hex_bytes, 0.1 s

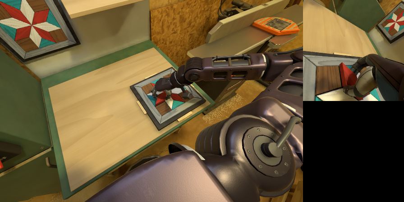R 43 466 311, 0 100 1, -98 0 22, 33, tips 13 15 104, 20 60 105, 5 60 105, -9 36 47, -18 35 43. Base. Head -32 58. Camera 525, 0 85 53, 100 0 0

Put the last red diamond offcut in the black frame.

7FF804813800800800C70800800800800800800800800800800800800800800800800800800800800
